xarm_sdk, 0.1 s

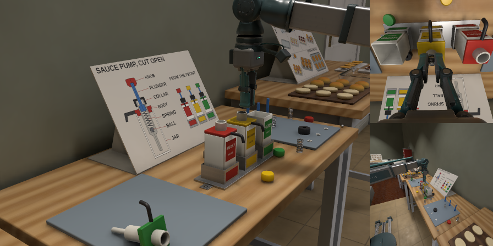R 682 113 182, -1 0 -100, 1 100 0, 10. Base. Camera 225 993 425, 57 -77 -29, -80 -59 -1
arm.set_servo_cartesian([681.7, 113.1, 181.9, -180.0, -0.5, 179.3])
arm.set_gripper_position(90)
base.move(0.0, 0.0, 0.0)

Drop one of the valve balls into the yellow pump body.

arm.set_servo_cartesian([695.7, 112.5, 167.4, -180.0, -0.2, 179.3])
arm.set_gripper_position(0)
base.move(0.1, 0.3, 0.0)
